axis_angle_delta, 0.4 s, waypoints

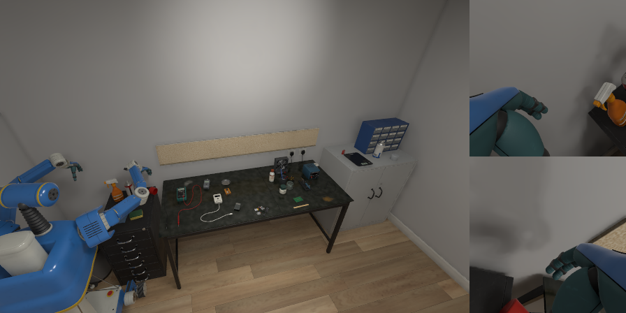R 746 -377 192, -2 -2 -100, 84 -55 -1, 85, tips 15 -3 124, 21 97 125, 4 97 125. L 611 33 402, 0 0 -100, -100 0 0, 96, tips 15 12 123, 21 -106 124, 4 -106 125. Base. Camera -873 -755 1328, 82 -22 -53, -26 -97 0

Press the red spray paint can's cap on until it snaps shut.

right position: 0.1 -2.4 -6.2; rotation: -0.12 -0.03 -0.99 5.7; gripper: 8.5; thumb: 0.0 0.0 0.0; index: 0.0 0.0 0.0; middle: 0.0 0.0 0.0
left position: 0.0 0.0 0.0; rotation: -0.86 -0.51 0.02 0.1
base: 0.0 0.0 0.0
